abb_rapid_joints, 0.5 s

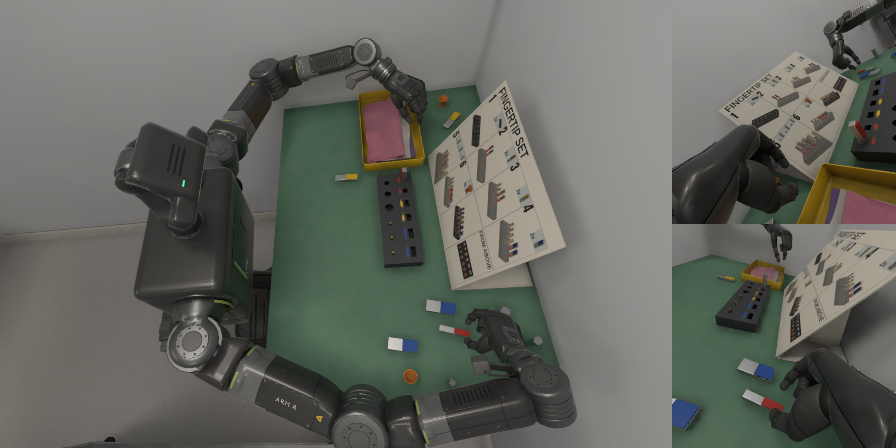R joints 86 31 -56 43 105 -98 -50, 589 -231 52, -35 12 -93, 33 95 0, 15, tips 15 26 124, 15 68 125, 6 44 74, -10 40 66, -21 39 59. L joints 78 70 -59 84 125 -53 -49, 576 341 123, 29 -33 -90, -59 68 -44, 11, tips 15 -28 125, 15 -65 126, 6 -43 74, -10 -40 66, -22 -39 59. Torso joints 200. Base. Camera 394 -324 846, -9 46 -89, 99 -9 -14
T_ROB_R: MoveAbsJ [85.7,30.8,-55.8,43.3,105.0,-98.2,-49.6], vmax, fine, tool0;
T_ROB_R: g_MoveTo 15.0;
T_ROB_R: Set_thumb [14.8,25.8,124.0];
T_ROB_R: Set_index [15.0,67.9,125.0];
T_ROB_R: Set_middle [6.2,43.6,73.9];
T_ROB_R: Set_ring [-9.5,40.2,65.8];
T_ROB_R: Set_little [-20.9,39.5,59.3];
T_ROB_L: MoveAbsJ [77.5,70.1,-58.6,84.4,124.8,-52.7,-48.7], vmax, fine, tool0;
T_ROB_L: g_MoveTo 10.9;
T_ROB_L: Set_thumb [14.5,-28.2,124.9];
T_ROB_L: Set_index [14.9,-65.2,125.7];
T_ROB_L: Set_middle [6.4,-42.9,73.7];
T_ROB_L: Set_ring [-9.9,-40.1,65.9];
T_ROB_L: Set_little [-21.6,-38.8,59.3];
Set_torso [200.1];
Set_base [0.0,0.0,0.0];

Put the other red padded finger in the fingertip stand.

T_ROB_R: MoveAbsJ [85.5,30.4,-55.9,42.5,104.6,-97.9,-50.4], vmax, fine, tool0;
T_ROB_R: g_MoveTo 14.8;
T_ROB_R: Set_thumb [15.0,25.9,124.0];
T_ROB_R: Set_index [14.8,67.7,125.0];
T_ROB_R: Set_middle [6.1,43.8,74.1];
T_ROB_R: Set_ring [-9.5,40.2,65.5];
T_ROB_R: Set_little [-21.1,39.5,59.2];
T_ROB_L: g_MoveTo 11.3;
T_ROB_L: Set_thumb [14.7,-27.5,124.6];
T_ROB_L: Set_index [14.7,-65.7,125.7];
T_ROB_L: Set_middle [6.3,-43.1,73.5];
T_ROB_L: Set_ring [-9.9,-40.1,66.0];
T_ROB_L: Set_little [-21.1,-38.9,59.0];
Set_base [0.1,0.0,0.0];
